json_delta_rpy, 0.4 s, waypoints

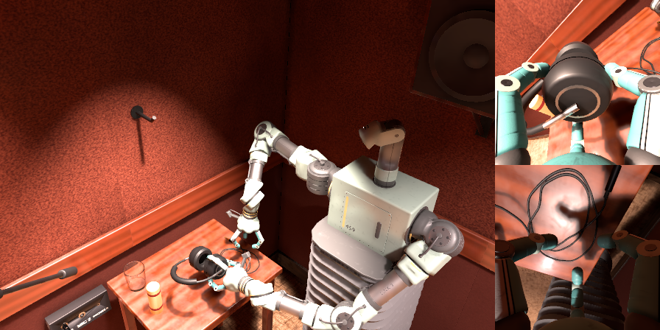R 168 -471 79, 9 -6 -99, -98 18 -10, 59, tips 0 -37 139, 32 19 139, -32 19 139. L 388 -399 159, 0 -98 -19, -98 3 -18, 81, tips 0 48 146, 41 -24 146, -43 -24 146. Camera 1081 485 1333, -58 -60 -55, -72 70 0

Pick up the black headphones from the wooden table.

{"right": {"position": {"x": -17.8, "y": 12.0, "z": -22.9}, "rotation": {"roll": 3.7, "pitch": 5.0, "yaw": -11.1}, "thumb": {"thumb_x": 0.0, "thumb_y": 0.2, "thumb_z": 0.3}, "index": {"index_x": 0.3, "index_y": 0.2, "index_z": 0.1}, "middle": {"middle_x": -0.2, "middle_y": 0.3, "middle_z": 0.1}}, "left": {"position": {"x": -0.1, "y": 0.4, "z": 0.7}, "rotation": {"roll": -0.2, "pitch": -0.1, "yaw": 0.0}, "grip": 0.46, "thumb": {"thumb_x": 0.0, "thumb_y": -22.7, "thumb_z": -4.8}, "index": {"index_x": -27.4, "index_y": 16.7, "index_z": -8.0}, "middle": {"middle_x": 29.6, "middle_y": 15.4, "middle_z": -8.0}}}
